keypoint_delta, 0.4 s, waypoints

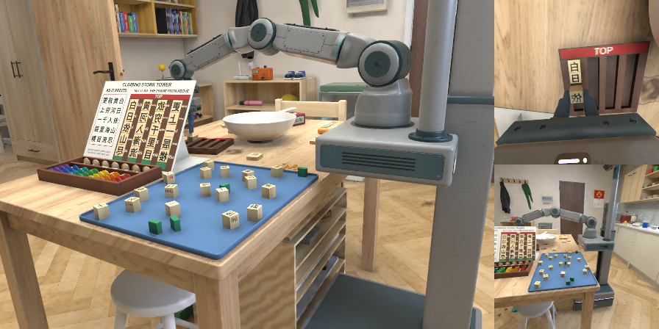R -240 263 1401, -1 100 1, 95 1 -32, 23. Base. Camera 334, -1 28 96, 100 5 0

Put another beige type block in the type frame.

R500527501510499496491499503 B500500500
